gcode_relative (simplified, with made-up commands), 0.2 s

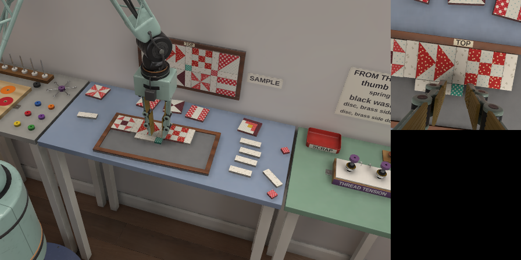R 453 -406 62, 0 0 -100, 5 -100 0, 38. Base. Camera -482 -810 972, 72 20 -67, 30 -95 3

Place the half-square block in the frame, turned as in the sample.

G91 G1 X26.0 Y18.3 Z8.6 A-0.1 B-0.1 C-1.2 S71.5
